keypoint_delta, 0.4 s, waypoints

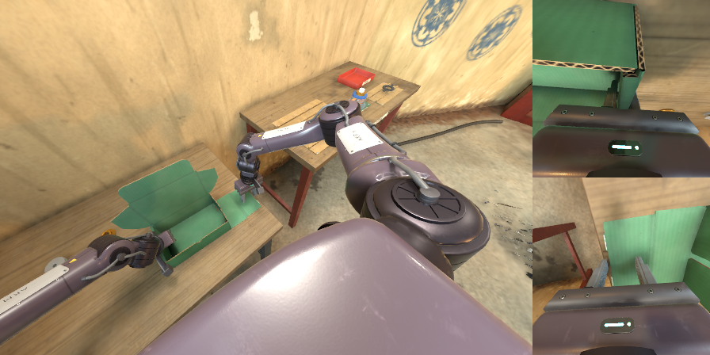R -79 690 416, -8 99 -7, -79 -11 -60, 50. L -391 684 211, -29 88 39, -80 0 -60, 12. Base. Head -38 53. Camera 707, 0 80 60, 100 0 0

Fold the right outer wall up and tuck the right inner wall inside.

R491504492501500503500501502 L503511500498497503498497503 B500500500
